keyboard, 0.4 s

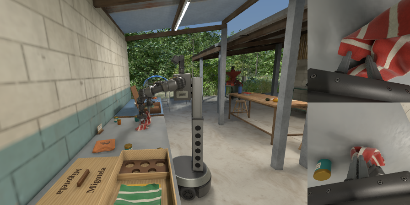R -89 466 1821, -5 93 -37, 74 -21 -64, 2. L -168 586 1686, 0 100 0, 100 0 0, 37. Base. Camera 602, -1 19 98, 100 5 0

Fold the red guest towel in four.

R> x1 L> a15 r2 w4
